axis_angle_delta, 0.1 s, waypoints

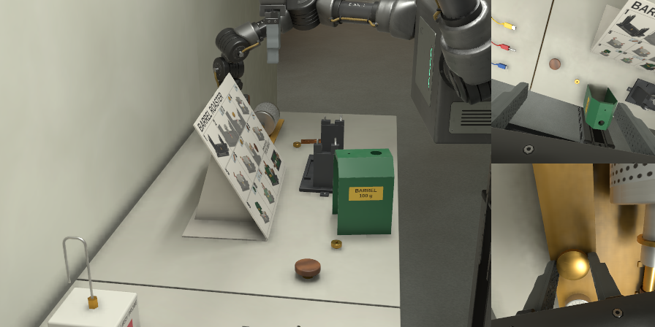R 637 -378 41, 0 0 -100, -100 -1 0, 38. L 474 306 458, 0 0 -100, 0 -100 0, 110. Base. Camera 422 1604 754, 8 -92 -38, -100 -8 -3

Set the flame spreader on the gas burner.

right position: -0.1 0.0 7.9; rotation: 0.58 0.54 0.61 0.6; gripper: 3.4
left position: 0.0 0.0 0.0
base: 0.0 0.0 0.0
